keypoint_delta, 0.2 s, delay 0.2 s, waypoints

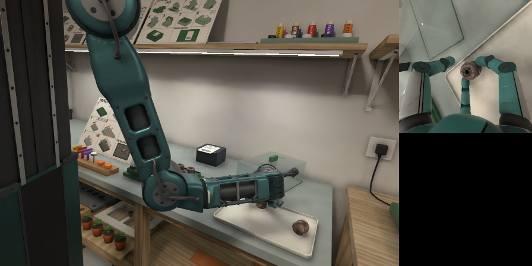R 246 383 707, 16 79 60, -21 62 -76, 48, tips 0 -33 152, 28 16 152, -28 16 152. Base. Camera 421, 2 24 97, 100 -7 0

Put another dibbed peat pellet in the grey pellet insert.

R504489516493534469491510464i500500500m500500500 B500500500
